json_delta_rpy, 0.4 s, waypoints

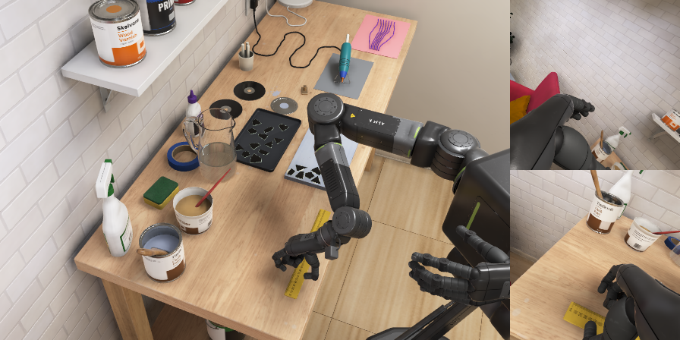R 427 -215 928, 20 20 -96, 71 -71 0, 28, tips 16 17 107, 16 77 108, 6 44 74, -10 40 66, -21 39 60. L 334 74 1369, 26 -94 -21, -96 -24 -11, 96, tips 15 12 123, 21 -106 124, 4 -106 125, -13 -107 122, -28 -104 102. Camera 815 420 2055, -28 -64 -71, -92 39 1

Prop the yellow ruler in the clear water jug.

{"right": {"position": {"x": -5.3, "y": 3.3, "z": -14.5}, "rotation": {"roll": -1.0, "pitch": 1.0, "yaw": 0.1}, "thumb": {"thumb_x": 0.0, "thumb_y": -0.2, "thumb_z": 0.0}, "index": {"index_x": -0.5, "index_y": 0.0, "index_z": -0.1}, "middle": {"middle_x": 0.0, "middle_y": 0.2, "middle_z": 0.4}, "ring": {"ring_x": 0.3, "ring_y": -0.3, "ring_z": 0.7}, "little": {"little_x": 0.7, "little_y": 0.0, "little_z": 0.6}}, "left": {"position": {"x": 0.1, "y": -0.3, "z": -0.2}}}
